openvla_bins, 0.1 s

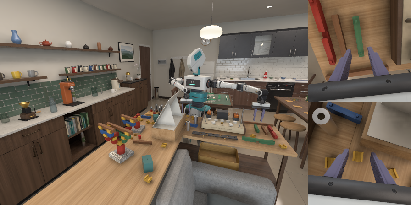R 349 125 1621, -8 99 -13, -97 -4 24, 58. L 970 161 1373, 2 96 29, -91 -10 40, 44. Base. Camera 660, -3 -96 -28

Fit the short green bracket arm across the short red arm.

128 128 128 128 128 128 116 128 130 128 128 128 128 87 128 128 128
